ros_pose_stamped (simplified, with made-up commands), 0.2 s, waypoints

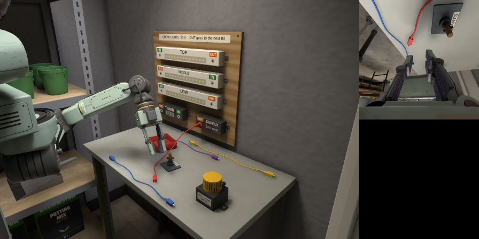R 607 -25 906, -16 -49 -85, 94 -33 2, 28. Base. Camera 80 -639 1323, 68 64 -35, 68 -73 -2
pose: {position: {x: 0.6074, y: -0.0250, z: 0.9063}, orientation: {x: 0.786, y: 0.556, z: -0.215, w: 0.162}}
gripper: {position: 0.0280}
base: {forward: 0.0000, left: 0.0000, turn_left: 0.000}

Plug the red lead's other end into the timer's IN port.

pose: {position: {x: 0.5912, y: -0.0308, z: 0.8943}, orientation: {x: 0.845, y: 0.465, z: -0.230, w: 0.133}}
base: {forward: 0.0001, left: 0.0000, turn_left: 0.000}
